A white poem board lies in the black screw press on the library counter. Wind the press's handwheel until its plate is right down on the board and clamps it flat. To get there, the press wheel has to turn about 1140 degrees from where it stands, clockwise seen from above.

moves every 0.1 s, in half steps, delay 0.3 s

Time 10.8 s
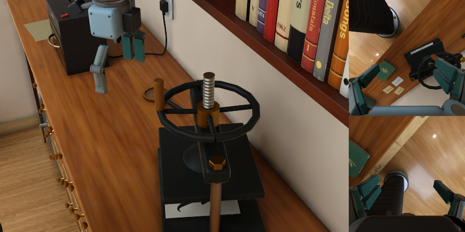C536 R474649281500600500462500407120e421611302 L472614443500600500538500593120e423545477

hold
L500500502500504500500
L500504512502514498500
L501512527505532495500
L505520540510554490500
L514528549517572485500
L528530550524586478500
L544526538530592471500
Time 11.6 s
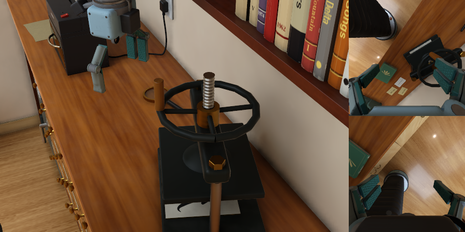C536 R474650281500600500462500407120e421611302 L472616446503600501552497585120e423549480

L559518521535588466500
L568504504540580460500e531620508
L568488492542570459500e538616493
L560476482538554460500e542608479
L549472478531538465500e542590471
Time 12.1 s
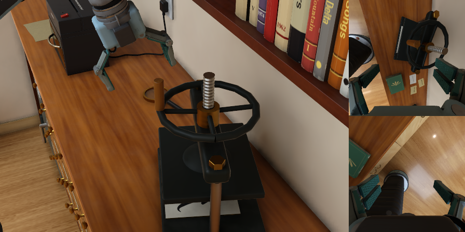C536 R474649281500600500462500407120e421611302 L483621455532594511591466522120e425578493

L534474480523526472500e536568470
L521480487516516480500
hold
hold
hold
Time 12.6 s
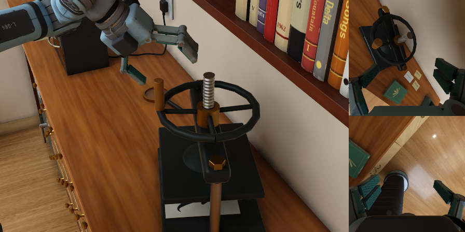C536 R474649281500600500462500407120e421611302 L496615451563576514577441475120e435602488

L506500503509504496480
L511502508519506493500
L516502513528510491500
L518502515532512490500
L518502515535512488500
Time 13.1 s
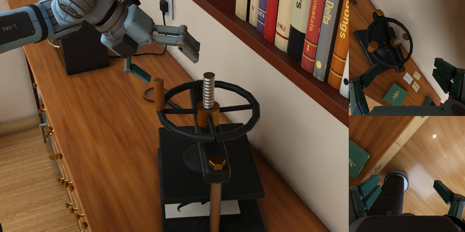C536 R474649281500600500462500407120e421611302 L497615451567573517574440469112e435604488

L516500515535512488500
L514498515537510488500
L512498514539508489500
L509498516538506491500
L507498516538506491500
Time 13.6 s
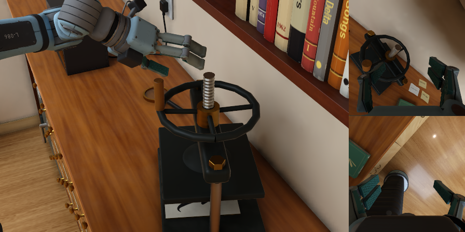C536 R474649281500600500462500407120e421611302 L502615455575559528564445445100e436610486

L503498517538502493500
L496500520538498493500
L490502523540494493500
L486506524540492495500
L479512525537486498500
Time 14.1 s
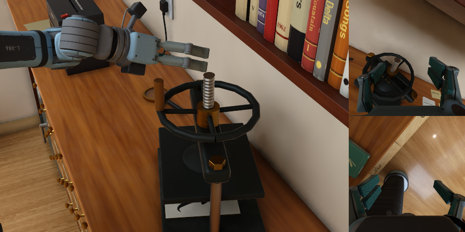C536 R474649281500600500462500407120e421611302 L504615459581541541557462427100e435620483

L471520527536482502490
L463530528534476504500
L457540527530474505472
L453554524523472508500
L456564517517476509470
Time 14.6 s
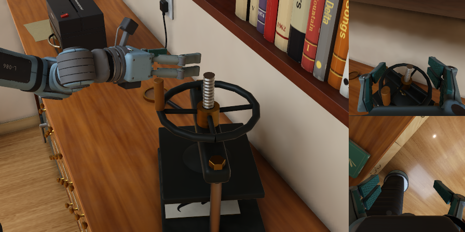C536 R474649281500600500462500407120e421611302 L499618465577523560563487424092e430635476

L468566509509482506500
L482560501502488502474
L492546497496494501500
L497534495
L498520498
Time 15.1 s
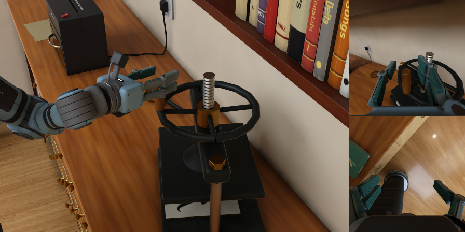C536 R474649281500600500462500407120e421611302 L489632469563517576577502436050e417652463

L500508500498500500500
hold
L500498500498500500483
hold
hold
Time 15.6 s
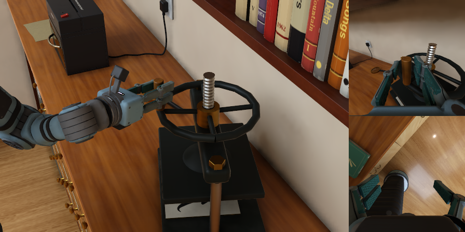C536 R474649281500600500462500407120e421611302 L488639469561518577578500438035e412656459

hold
L500500500
hold
L500500500502500500496
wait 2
L498500524500498500500
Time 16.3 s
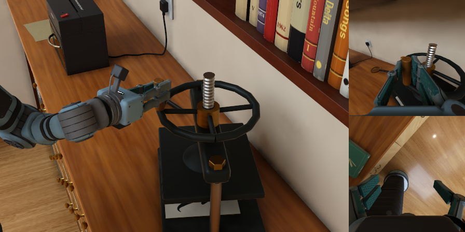C536 R474649281500600500462500407120e421611302 L488638469561519577578500438021e413655460

L499500553500496502500
L513502588497494504500
L534502608495490505500
R501496508 L559500612490490510500
L576502595483498515500
R506502503 L590500575480504519500
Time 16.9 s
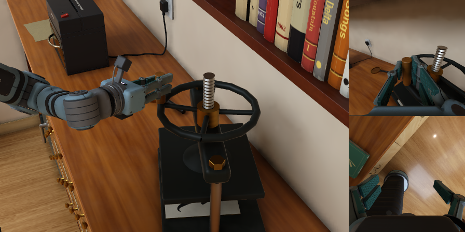C536 R474650280500600501462501407120e421611302 L490638479560521577579500438021e415644476

L596500552474514520507
L590498530478522518505
L583498515481528515500
R502500500 L575496499485534514500
L571496490490534512500
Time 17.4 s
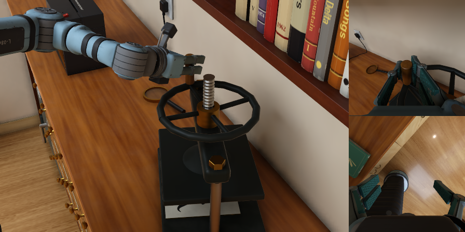C536 R474649281500600500463500407120e421611302 L510639499556545569577500437021e426612491

L569496480492536511500
L566494469494538511500
R503502496 L562494458496538509507
L562494446496538509500
L560494427499538508500
